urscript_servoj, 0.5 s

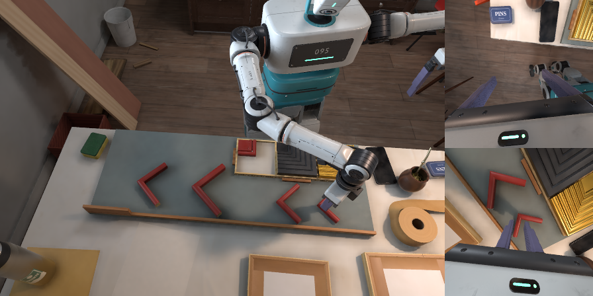R joints 91 7 -82 52 -94 98 10, 581 -63 78, -1 -1 -100, -58 82 0, 29. L joints 138 82 -103 124 116 -115 46, 291 365 212, 0 0 -100, 0 -100 0, 128. Torso joints 369. Base. Camera 871 -448 975, -52 8 -85, 16 99 -1
servoj([1.5889, 0.1215, -1.4339, 0.9133, -1.6367, 1.7050, 0.1763]) # right
rq_move(197) # right
servoj([2.4131, 1.4394, -1.7948, 2.1588, 2.0253, -2.0083, 0.8095]) # left
rq_move(0) # left
set_torso([0.369])
set_base([0.000, 0.000, 0.0000])

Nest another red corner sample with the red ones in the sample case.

servoj([1.5810, 0.0895, -1.4387, 0.8529, -1.6513, 1.6787, 0.2200]) # right
servoj([2.4126, 1.4402, -1.7949, 2.1577, 2.0260, -2.0078, 0.8084]) # left
